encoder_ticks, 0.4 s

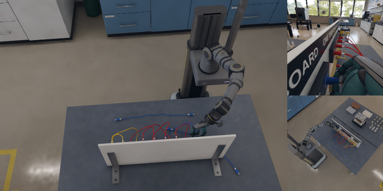R joints -26 74 -90 61 50 51 89, 671 -208 228, 65 -14 -75, -22 -97 -1, 0, tips 8 31 89, 15 49 92, 6 38 53. Torso joints 572. Base. Camera 1230 -485 1574, -54 0 -84, 6 100 -3
1756,2885,1022,2739,2614,2628,3062,0,8,31,89,15,49,92,6,38,53,572,0,0,2048

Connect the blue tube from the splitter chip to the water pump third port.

1719,2841,1047,2840,2673,2548,2910,0,14,29,88,15,50,89,6,37,60,571,0,0,2048
